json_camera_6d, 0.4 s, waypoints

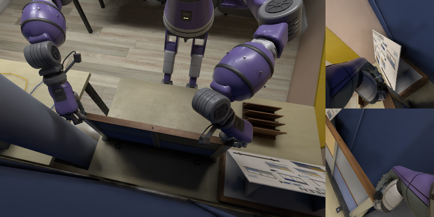R -290 17 655, 4 42 91, 26 87 -41, 20, tips 14 29 124, 24 64 125, 6 65 126, -10 40 66. L 220 106 594, 4 42 91, -97 -20 13, 19, tips 15 -30 124, 23 -63 125, 6 -63 125, -10 -40 65. Base. Camera 1657, -4 -42 -91
{"right": {"position": [-0.290, 0.017, 0.655], "rotation": [0.965, -0.254, 0.072, 0.261, 0.873, -0.413], "gripper": 0.020, "thumb": [0.014, 0.029, 0.124], "index": [0.024, 0.064, 0.125], "middle": [0.006, 0.065, 0.126], "ring": [-0.010, 0.040, 0.066]}, "left": {"position": [0.220, 0.106, 0.594], "rotation": [-0.232, 0.888, -0.396, -0.972, -0.196, 0.130], "gripper": 0.019, "thumb": [0.015, -0.030, 0.124], "index": [0.023, -0.063, 0.125], "middle": [0.006, -0.063, 0.125], "ring": [-0.010, -0.040, 0.065]}, "base": [0.000, 0.000, 0.000]}

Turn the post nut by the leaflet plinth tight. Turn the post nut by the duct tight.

{"right": {"position": [-0.289, 0.017, 0.654], "rotation": [0.931, 0.313, -0.186, -0.362, 0.854, -0.375], "gripper": 0.002, "thumb": [0.018, 0.052, 0.115], "index": [0.022, 0.053, 0.121], "middle": [0.005, 0.052, 0.120], "ring": [-0.010, 0.040, 0.061]}, "left": {"position": [0.222, 0.104, 0.594], "rotation": [-0.873, 0.455, -0.173, -0.486, -0.789, 0.376], "gripper": 0.002, "thumb": [0.016, -0.050, 0.118], "index": [0.023, -0.053, 0.122], "middle": [0.005, -0.053, 0.121], "ring": [-0.010, -0.040, 0.060]}, "base": [0.000, 0.000, 0.000]}
